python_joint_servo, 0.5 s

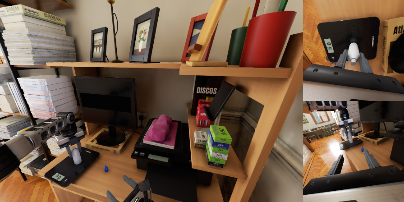R joints 53 9 -101 92 -46 -26 -77, 379 219 869, 41 90 -14, 91 -41 1, 62. L joints 62 53 -55 42 70 -86 49, 495 550 841, 0 1 -100, 91 -42 0, 35. Torso joints 401. Camera 130 24 1315, 91 24 -34, 25 -97 0
right.servo_j([0.932, 0.151, -1.769, 1.609, -0.803, -0.456, -1.350])
right.gripper.move(0.062)
left.servo_j([1.088, 0.932, -0.957, 0.726, 1.221, -1.495, 0.860])
left.gripper.move(0.035)
torso.move(0.401)

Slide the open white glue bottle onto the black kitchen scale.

left.servo_j([1.089, 0.931, -0.956, 0.724, 1.221, -1.495, 0.859])
left.gripper.move(0.059)
